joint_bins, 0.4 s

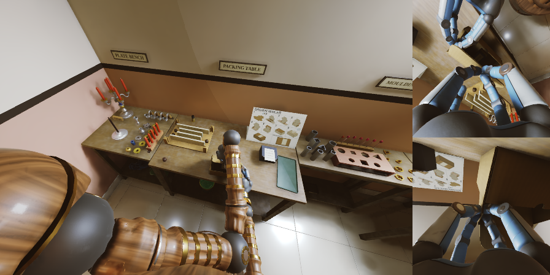R joints 13 -20 -20 92 -21 17 -42, 631 -91 897, 98 20 -1, -16 81 57, 1, tips 0 -10 176, 11 2 177, -1 11 177, -11 -2 178. L joints -85 42 83 110 -43 -99 -11, 592 6 995, 18 0 -98, -98 -5 -18, 67, tips 0 15 177, 10 -1 179, 0 -72 179, -10 0 179. Torso joints 513. Base. Camera 108 17 1755, 64 16 -75, 24 -97 0

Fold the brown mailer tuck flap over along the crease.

128 128 128 128 128 128 128 0 128 128 128 128 128 128 128 128 128 128 128 128 101 115 141 142 140 147 139 95 128 133 131 127 131 126 128 128 128 128 129 128 128 128 128 128
